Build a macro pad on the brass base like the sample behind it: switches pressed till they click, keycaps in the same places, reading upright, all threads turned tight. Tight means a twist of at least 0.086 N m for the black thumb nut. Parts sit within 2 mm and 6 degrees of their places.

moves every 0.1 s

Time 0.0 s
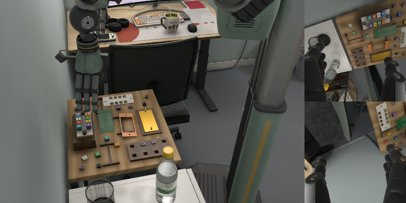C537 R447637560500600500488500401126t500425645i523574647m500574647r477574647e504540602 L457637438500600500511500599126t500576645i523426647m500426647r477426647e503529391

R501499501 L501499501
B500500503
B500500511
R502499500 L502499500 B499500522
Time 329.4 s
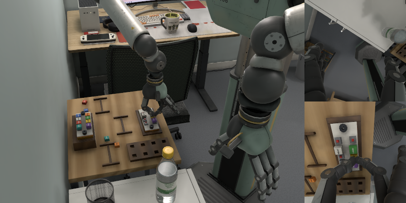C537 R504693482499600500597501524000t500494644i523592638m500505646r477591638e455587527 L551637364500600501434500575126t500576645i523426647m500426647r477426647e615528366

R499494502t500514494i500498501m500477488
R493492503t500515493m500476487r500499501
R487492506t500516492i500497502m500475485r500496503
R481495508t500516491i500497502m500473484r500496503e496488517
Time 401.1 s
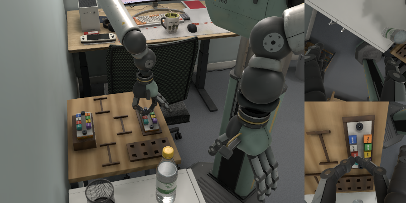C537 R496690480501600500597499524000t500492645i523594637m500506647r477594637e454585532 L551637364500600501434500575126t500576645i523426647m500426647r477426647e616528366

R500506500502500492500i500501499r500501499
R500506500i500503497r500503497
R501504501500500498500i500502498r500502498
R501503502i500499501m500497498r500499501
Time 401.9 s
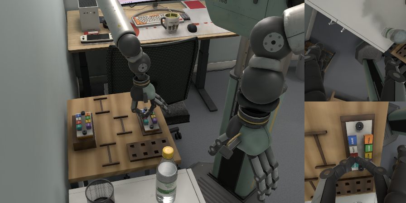C537 R495693480508600502597492524000t500491644i523591638m500506646r477591638e455586533 L551637364500600501434500575126t500576645i523426647m500426647r477426647e616528366

Rt500505498i500503498m500492497r500503498
Rt500506497m500492496
Rt500507497m500490495
Rt500508497m500489495
R502503502t500509496i500499500m500487494r500499500
R502506502t500510496i500499501m500486493r500499501
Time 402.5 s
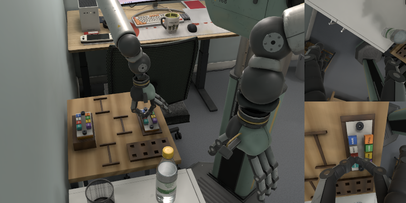C537 R495693480508600502597492524000t500492644i523593636m500504645r477593636e455586533 L551637364500600501434500575126t500576645i523426647m500426647r477426647e616528366

R502508502t500511496i500498501m500485493r500498501
R502510502t500512495m500484492
R502511502t500513495i500498501m500482492r500498501
R502509503t500514494i500499501m500481491r500499501
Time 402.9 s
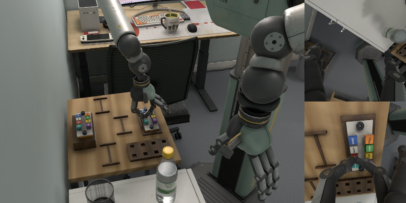C537 R495693480507600502597493524000t500492644i523591638m500504645r477591638e455586533 L551637364500600501434500575126t500576645i523426647m500426647r477426647e616528366

R502501503500500501500t500515494i500498501m500480490r500498501
R503494501500500503500t500515493m500479489
R505491494499500505500t500516493i500498501m500478488r500498501
R506492487498500506500t500516492i500499501m500477486r500499501
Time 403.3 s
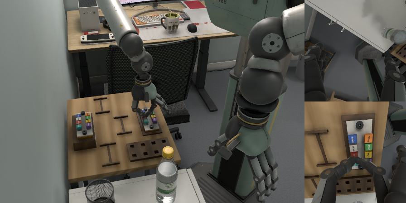C537 R496691478503600501597497524000t500493644i523589639m500504646r477589639e455586531 L550637364500600501434500575126t500576645i523426647m500426647r477426647e616529366

R505498490499500504500t500517491i500498501m500475485r500498501e501498481
R503503495t500517491i500498502m500474484r500498502e502500488
R500507498t500518490i500498502m500473483r500498502
R500510500t500519490i500498501m500472483r500498501
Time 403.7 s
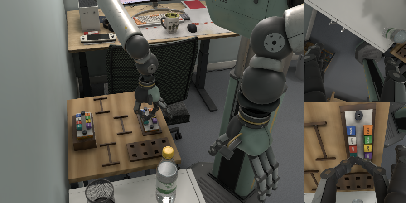C537 R497692475500600500597500524000t500493644i523588640m500504646r477588640e455586526 L551637364500600501434500575126t500576645i523426647m500426647r477426647e616528366

R500510502m500471482
R501511502t500520489i500499500m500470481r500499500
R501512503i500498501m500469480r500498501
R501510503t500521488m500469479
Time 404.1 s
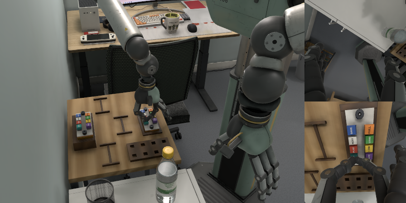C537 R497693475499600500597501524000t500493644i523586641m500504645r477586641e455587526 L551637364500600501434500575126t500576645i523426647m500426647r477426647e616528366

R500502503t500522488i500497502m500468479r500497502
R501494503t500522487m500467477
R507492504501500498500t500523487i500498501m500466476r500498501
R514493505501500496500t500524486i500498501m500465475r500498501
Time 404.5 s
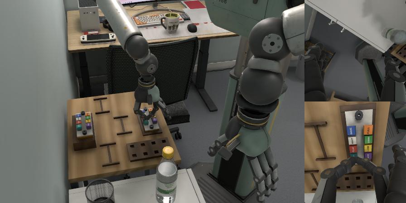C537 R498691476501600501597499524000t500493644i523583643m500504645r477583643e455586526 L550637364500600501434500575126t500576645i523426647m500426647r477426647e616528366

R519497506501500496500t500524485i500498501m500464473r500498501
R520500506501500496500t500525485i500498501m500463473r500498501
R513503503t500526484i500497501m500462471r500497501
R504505501
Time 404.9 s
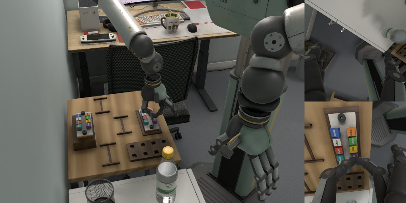C537 R505691477506600502597494524000t500494644i523580644m500504645r477580644e456588525 L551637364500600501434500575126t500576645i523426647m500426647r477426647e616528366

R501508501i500498501r500498501
R500509501t500523485i500496502m500465474r500496502
R501509501t500517490i500493503m500472482r500493503
R501512502t500517490i500493503m500471481r500493503
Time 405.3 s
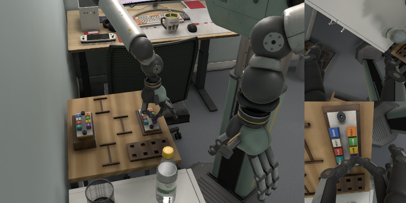C537 R505693477506600502597494524000t500495643i523576646m500505645r477576646e456589525 L551637364500600501434500575126t500576645i523426647m500426647r477426647e616528366

R501512502t500524485i500498501m500462471r500498501
R501510502i500502499r500502499
R501503502500500500500i500504498r500504498
R501495503500500501500t500524486m500461472
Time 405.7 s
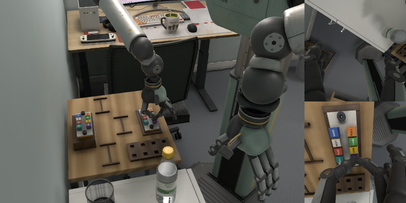C537 R505693477505600501597495524000t500495642i523575646m500505645r477575646e456589525 L551637364500600501434500575126t500576645i523426647m500426647r477426647e615528366

R500491509499500503500
R499491516499500504500t500525485
R497495524499500503500i500501500m500461471r500501500e497493517
R494498528499500502500
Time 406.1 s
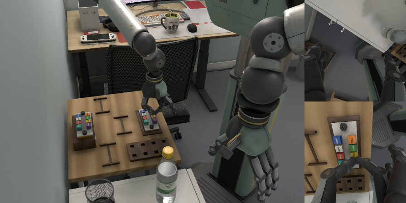C537 R504690483501600500597499524000t500494643i523577645m500505645r477577645e455587529 L551637364500600501434500575126t500576645i523426647m500426647r477426647e616528366

R493499527
R494500521
R496503512
R499505504t500520488i500495502m500468478r500495502
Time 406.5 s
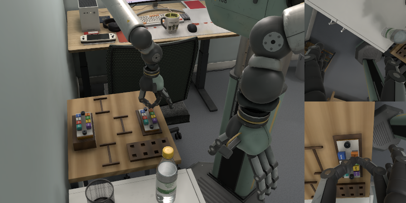C537 R501691492500600500597500524000t500494643i523577645m500505645r477577645e455586540 L551637364500600501434500575126t500576645i523426647m500426647r477426647e616528366

R501505501t500514492i500493503m500476485r500493503
R502504500t500508496i500493503m500485492r500493503
R502503501t500501499i500493503m500494498r500493503
R501503501t500504498i500502499m500492496r500502499
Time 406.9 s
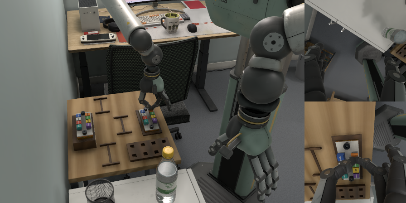C537 R501692492500600500597500524000t500493643i523570648m500505645r477570648e455587539 L551637364500600501434500575126t500576645i523426647m500426647r477426647e616528366

Rt500515492i500510495m500476486r500510495
Rt500525485i500511495m500464473r500511495
Rt500526484i500507497m500463472r500507497
Ri500502499m500463472r500502499
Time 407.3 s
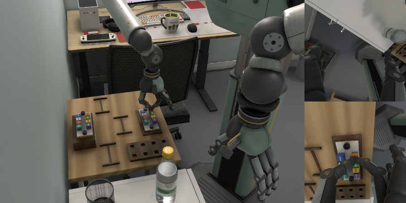C537 R501692492500600500597500524000t500493643i523579644m500504645r477579644e455587540 L551637364500600501434500575126t500576645i523426647m500426647r477426647e616528366

Ri500499500r500499500
Rt500525485
Rt500526485i500499501m500462472
R501505501
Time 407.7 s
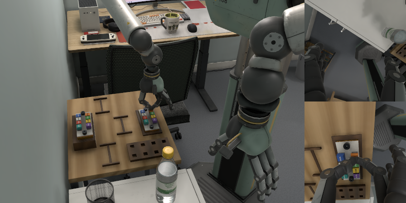C537 R501692492500600500597500524000t500494643i523579645m500504645r477578645e455587540 L551637364500600501434500575126t500576645i523426647m500426647r477426647e616528366

R502507501r500500501
R502510501
R502511501500500500500
Rr500499500
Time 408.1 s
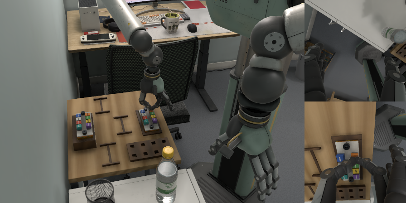C537 R501693492499600500597501524000t500495643i523578645m500505645r477578645e455587539 L551637364500600501434500575126t500576645i523426647m500426647r477426647e616528366

R502510502
R501502502
R501494501
R500488499m500461471
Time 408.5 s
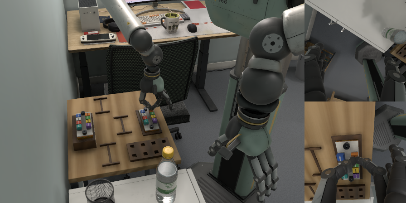C537 R501691492500600500597500524000t500495643i523578645m500505646r477578645e455587539 L550637364500600501434500575126t500576645i523426647m500426647r477426647e616529366

R499487497
R500492499
Rt500525484
R500499500
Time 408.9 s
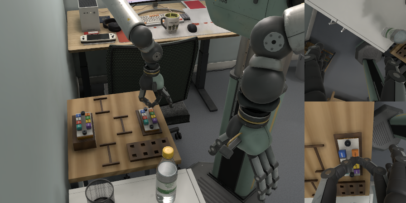C537 R501689491500600500597500524000t500495643i523578645m500505646r477578645e455585539 L551637364500600501434500575126t500576645i523426647m500426647r477426647e616528366

hold
hold
Rt500520488i500496502m500467478r500494502
R500498497t500514491i500499500m500473482r500497501
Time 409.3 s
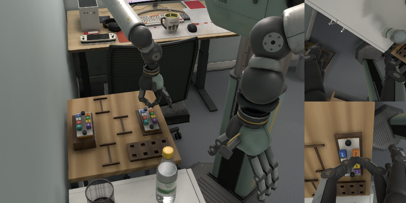C537 R501689491500600500597500524000t500495643i523577646m500505646r477575646e455585539 L551637364500600501434500575126t500576645i523426647m500426647r477426647e616528366

R498496491t500493499i500510494m500498496r500510495
R496494486t500471502i500521488m500529502r500520490
R496494485t500465502i500520488m500541502r500520489
R497496489t500465501i500513491r500513491
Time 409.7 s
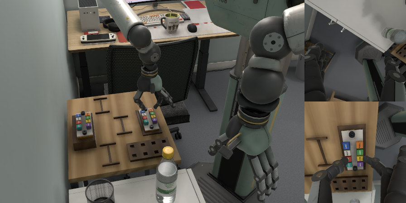C537 R499687485500600500597500524044t500470645i523596635m500532648r477593637e454584535 L551637364500600501434500575126t500576645i523426647m500426647r477426647e616528366

R499497495i500507495m500520500r500511492
Rt500488499i500508493m500507499r500508493
Rt500495500i500507494
Rt500499500
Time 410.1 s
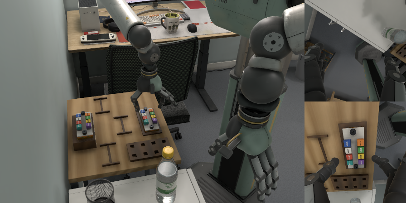C537 R499686484500600500597500524073t500454645i523602629m500544647r477602629e454584534 L551637364500600501434500575126t500576645i523426647m500426647r477426647e616528366

R503496502m500499500e500496496
R508489502m500499500
R516480502
R523470502t500501501e497479477
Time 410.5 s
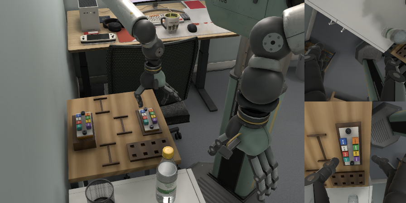C537 R503680485500600500597500524072t500454645i523603629m500544647r477602629e454581531 L551637364500600501434500575126t500576645i523426647m500426647r477426647e616528366

R523469503m500499500e497470471
R518475503t500501500e500471473
R512485502e501483483
Re501492492
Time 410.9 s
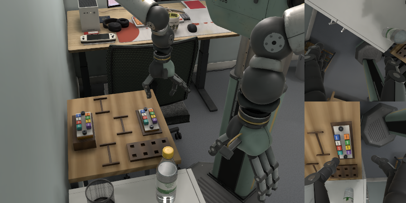C537 R510671485500600500597500524070t500455645i523603629m500543647r477602629e453571521 L551637364500600501434500575126t500576645i523426647m500426647r477426647e616528366

R501499502
R500499502500500500500
hold
hold
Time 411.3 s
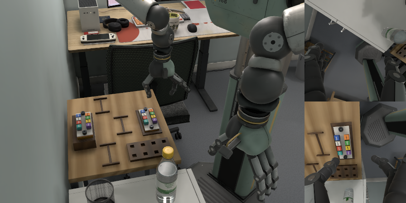C537 R510671486500600500597500524070t500456645i523603629m500543647r477602629e453570520 L551637364500600501434500575126t500576645i523426647m500426647r477426647e616528366

hold
hold
hold
hold
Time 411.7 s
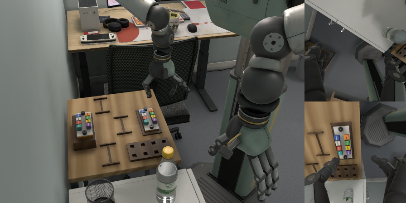C537 R510671485500600500597500524070t500456645i523603629m500543647r477602629e453570520 L551637364500600501434500575126t500576645i523426647m500426647r477426647e616528366

hold
hold
hold
hold
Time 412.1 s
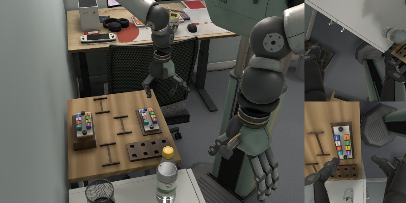C537 R510671485500600500597500524070t500456645i523603629m500543647r477602629e453570520 L551637364500600501434500575126t500576645i523426647m500426647r477426647e616528366

done
